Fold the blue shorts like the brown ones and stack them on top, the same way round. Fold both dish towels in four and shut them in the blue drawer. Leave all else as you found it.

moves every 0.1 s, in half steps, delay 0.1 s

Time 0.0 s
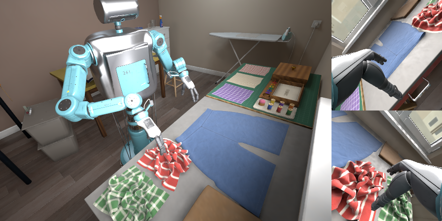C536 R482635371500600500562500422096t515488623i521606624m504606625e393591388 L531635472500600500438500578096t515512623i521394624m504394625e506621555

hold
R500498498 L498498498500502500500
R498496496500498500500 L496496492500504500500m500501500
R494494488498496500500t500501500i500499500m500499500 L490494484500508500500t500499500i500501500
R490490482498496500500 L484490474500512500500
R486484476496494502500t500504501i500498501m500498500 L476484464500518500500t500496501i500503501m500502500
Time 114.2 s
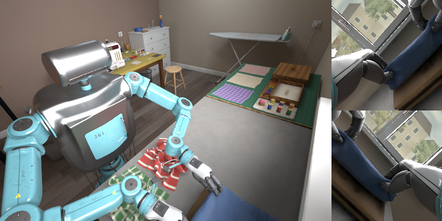C536 R508648288548578460567438460002t517543622i520560625m505560625e403613285 L537648322548578460448562559004t519459622i521439626m504441625e517626428

R498504502 Lt502467481
L500502500500500502500
hold
hold
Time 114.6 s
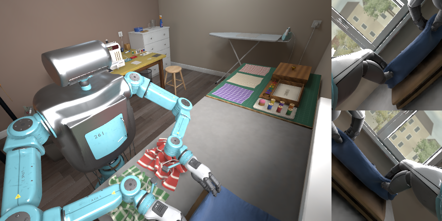C536 R507649288547579460568439460002t517543622i520560625m505560625e403613285 L536649322547579461448561560004t519459622i521439626m504441625e517626428

hold
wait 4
R498504502 L500504502
R496508504 L498508502e502500502
R494514506502500502500 L492514506e500504504
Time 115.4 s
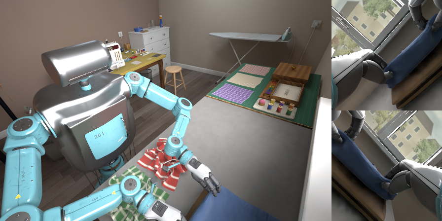C536 R507649288548579460568439460002t517543622i520560625m505560625e403613285 L536650323547579461447561560004t519459622i521439626m504441625e517626428

R490520508 L490520508e496510506
R488528510 L488528510e492514508
R488530510i499472487 L488530510500498498500t501469483i499528487e492514508
R492520508t502525488i499478491m500490496 L492522508t500475488i499524490m501509496
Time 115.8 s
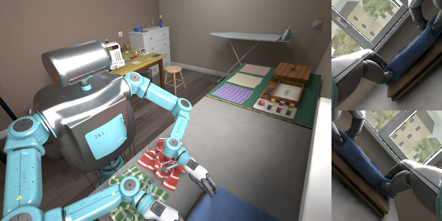C536 R505654290547579461568439459002t517543622i520560625m505560625e402615285 L534654324547579461448561559004t519459622i521439626m504441625e516628429

Rt500506498i500491497m500496499 L498510504500500500500t499479491i499521492m501508497
Rt499492502i502500500m499501501 L500504502t498485494i500517494m501506498
Rt500490502i504501500 Lt497498499i500508497m500502499
R500500498t499490501i502501499 Lt496507501i501501499m500499500
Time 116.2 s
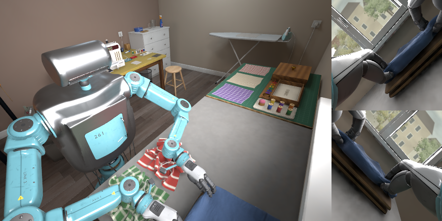C536 R504656291547579461568439459007t516538624i520560626m504560625e402617286 L533655325548578460448562559005t519460623i521438626m504440625e515629430

Rt499493501i501501500m500501500 L502502500t496508501
Ri501501500 Lt496506501
Rt500498500i501504500m500503500 Lt496505501i500499500m500497500
Ri500504500 L500500500t497505501m500496500
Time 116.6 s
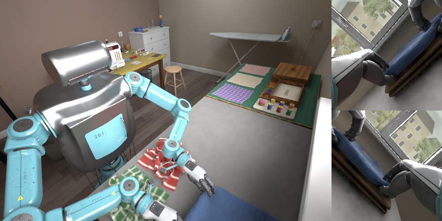C536 R504656291547579461568440459016t515530625i522561625m504561626e401617285 L533656325548579461448561559016t516469624i521438625m504439625e515629430

R500498500i499503500 L500498500t497504500i500498500m500496500
Rt500497500i499504500m500504500 L500498502t498507500i500496500m500496500
R500496502t500498500i499502500 L500498502t499505499i500497499m500499500
R498496502t500495500i500505500m500506500 L498498502t500509499i501493499m500495500
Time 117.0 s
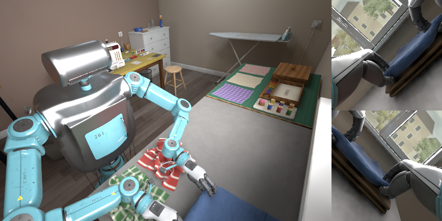C536 R504655291547579461568440459022t515528624i521566625m504565626e401617285 L533655325548579461448561559024t514473625i521434626m504434625e515629430

R496496504t500498500i500502500m500502500 L496498502t500505500i500498500m500498500
R496496502t500493500i500506500m500506500 L496496504t501510500i500494501m500493500
R494496504t500498500i500502500m500502500 L496496504m500496500
R492494506t500493500i500507500m500507500 L492492506t501505500i500494500m500493500
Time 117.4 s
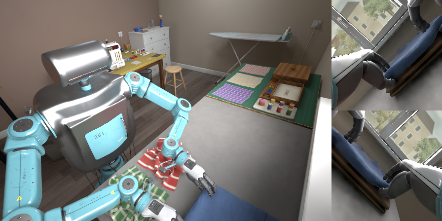C536 R503654292547579461568439459032t515524624i521570625m504570626e401617285 L532655326548579461448561559037t514481624i521429626m504429625e516629431

R486490510t500498500i500501500m500502500 L486490512500500502500t501499500i500497500m500497500
R476486516502500502500t500493500i500506500m500506500e490488490 L480486522502500502500t501502501i500494500m500494500
R466480522504500504500t500498500i500501500m500501500 L472482528502500502500t501500500i500497500m500497500
R464476524504500504500t500493500i500507500m500506500 L470478530504500504500t500505500i500494500m500494500
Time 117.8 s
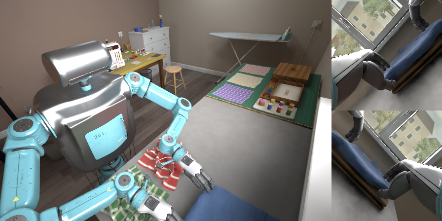C536 R499652294546580462569440459041t515519624i521575625m504575626e399615284 L529652329547579461447560560046t515484625i521423626m504423626e516629432

R466474520504500504500t501499500i500502500m500501500 L474474530504500506500t500501500i500499500m500499500
R472472516504500506500t501494500i500507500m500507500 L478470526506500506500t500504500i500496500m500496500e512480508
R476468512506500510500t500499500i500501500m500501500 L482468522508500508500t500502500i500498500m500498500
R478464512508500512500t500495500i500504500m500505500 L486464518508500510500t500503500i500497500m500497500
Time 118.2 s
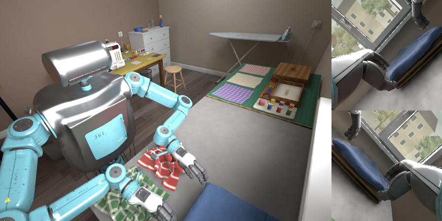C536 R492646299543583464571444457051t515514624i521580625m504580626e396613282 L523646335544582464445556562052t515487624i521420626m504419626e518627436

R480462510510500510500t500498500i500501500m500501500 L488462518508500510500
R482458508510500510500t500496500i500503500m500503500e498466490 L490458518510500510500t500502500i500498500m500498500
R484458506508500510500t500498500e498462490 L492458514510500510500i500498500m500498500
R488462504506500508500t500498500i500502500m500502500 L494462510508498508500
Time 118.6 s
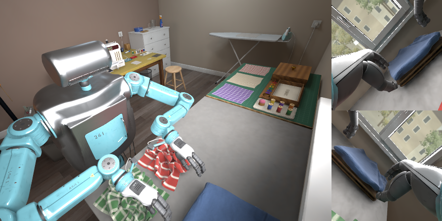C536 R488638301537588470575453453056t515511625i521582625m504582626e395607280 L520638339537588469441548565057t515489624i521417626m504417625e520622435

R492468500506500506500 L496468508506498506500
R496478500504500506500 L498478506504500506500
R498486500 L500486502
L500494502
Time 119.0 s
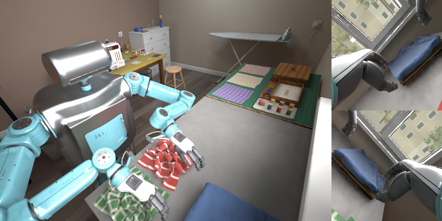C536 R486632301532591473577458452059t515510625i521584625m504584626e395602279 L519632341533590473439542567059t515490624i521416626m504416625e522618434

L500498500
hold
R500500500
L500500500 B499501500
B494505501
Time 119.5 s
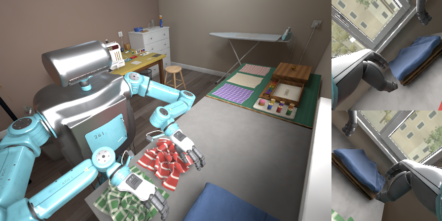C536 R486632301532591473577458452059t515510625i521584625m504584626e395601279 L519632341533590473439542567059t515490624i521416626m504416625e522618434

B485513501
R500498504500500500500 B474521502
B464528504
B458534505
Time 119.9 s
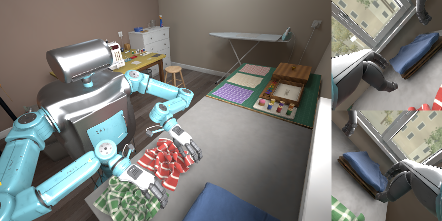C536 R485632312532591474577458452059t515510625i521584625m504584626e394601286 L518632352533590473438542566059t515490624i521416626m504416625e521618442

B454537504
B454537504
B456535504
B461531504
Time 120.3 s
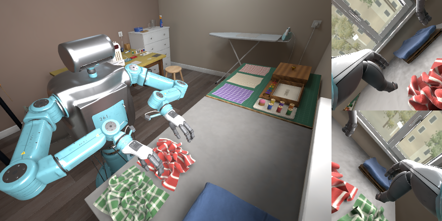C536 R482631339533591474578458453059t515510625i521584625m504584626e391601311 L514632379534590473437542565059t515490624i521416626m504416625e515618468

B468526503
B477518502
B488510501
hold
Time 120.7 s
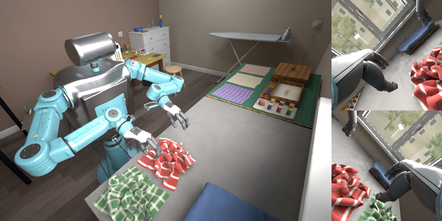C536 R479631356533591474578458454059t515510625i521584625m504584626e389601330 L511632397534590473437543565059t515490624i521416626m504416625e511618488

hold
hold
hold
hold
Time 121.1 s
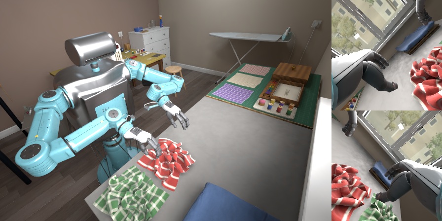C536 R479632356533591474578458454059t515510625i521584625m504584626e389601330 L511632396534590474437542565059t515490624i521416626m504416625e511618489

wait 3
R500502500 L500502500
Re496494504 Le494492506
Re494488508 Le490486510
Re492484510 Le488482512
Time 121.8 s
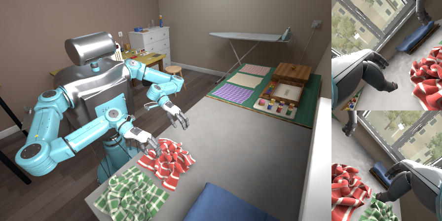C536 R479632356533591474578459454059t515510625i521584625m504584626e388601331 L511632396534590474437542565059t515490624i521416626m504416625e511617489

R500504500e492484510 L500504500e486482512
Re490480512 Le486478512
Re490478512 Le484474514
Re490476514 Le482472514
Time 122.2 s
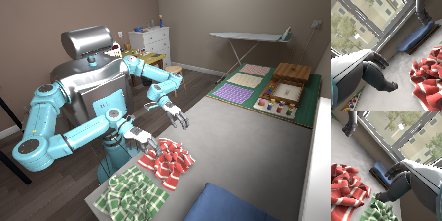C536 R479632356533591474578458454059t515510625i521584625m504584626e387597333 L511632396534590474437542565059t515490624i521416626m504416625e508613492

Re490476514 Le482470512
Re492476514 Le482472512
Re492476514 Le482472510
Re494474514 L500500500e482470508
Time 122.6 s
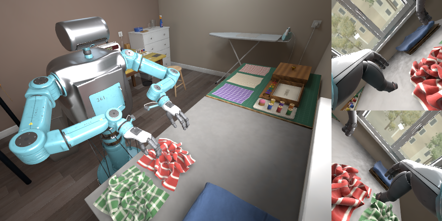C536 R479632356533591474578458454059t515510625i521584625m504584626e385592336 L511632397534590474437542565059t515490624i521416626m504416625e504607494

Re494476514 Le484472508
R500500500e494478512 Le486476506
Re496482512 L500498500e488478504
R500498500e496484510 Le490480504
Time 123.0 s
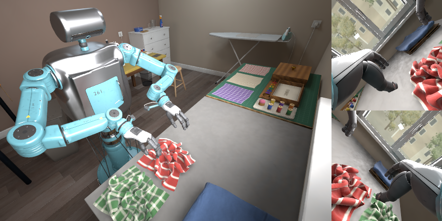C536 R479632356533591474578458454059t515510625i521584625m504584626e383586339 L511632397534590474437542565059t515490624i521416626m504416625e501601496

Re498486508 Le492484502
R500498500
R500498500e498494502 Le496494502
hold
